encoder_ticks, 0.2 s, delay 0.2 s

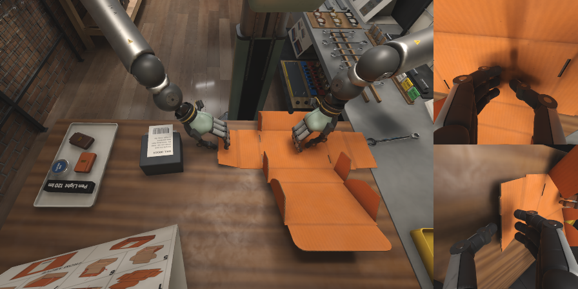R joints 89 70 -122 112 -29 11 39, 461 -233 33, 15 59 -79, -5 81 59, 30, tips 0 -24 145, 23 23 146, 0 23 146, -23 23 146. L joints 80 30 -102 111 -66 -22 72, 471 60 22, 17 -16 -97, 8 99 -14, 15, tips 0 15 143, 23 -16 145, 0 -17 146, -23 -17 146. Torso joints 785. Base. Camera 814 -270 612, -52 4 -86, 6 100 2
3066,2846,656,3321,1714,2176,2486,30,0,-24,145,23,23,146,0,23,146,-23,23,146,2964,2389,888,3306,1301,1803,2872,15,0,15,143,23,-16,145,0,-17,146,-23,-17,146,785,0,0,2048

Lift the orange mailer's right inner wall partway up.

3033,2840,667,3301,1767,2231,2480,29,0,-24,145,23,23,146,0,23,146,-23,23,146,2958,2389,885,3303,1308,1799,2866,18,0,18,144,23,-18,146,0,-18,146,-23,-17,146,785,0,0,2048
